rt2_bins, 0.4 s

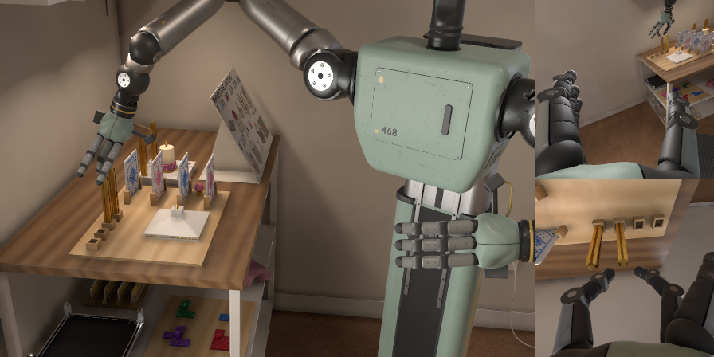R 399 -669 998, 25 -26 -93, 83 55 6, 27, tips 0 -24 145, 23 103 129, 0 22 147, -23 103 129. L 442 143 1118, 34 -92 -17, -90 -27 -35, 126, tips 0 76 145, 23 -74 147, 0 -74 147, -23 -74 147. Base. Camera 1161 422 1536, -73 -56 -40, -62 79 2

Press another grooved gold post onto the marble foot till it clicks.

0 128 127 108 129 127 127 227 128 135 128 128 128 128 128 123 128 128 128 128 128 128 128 128 128 128 0 128 128 128 128 128 128 128 128 128 128 128 128 128 128 128
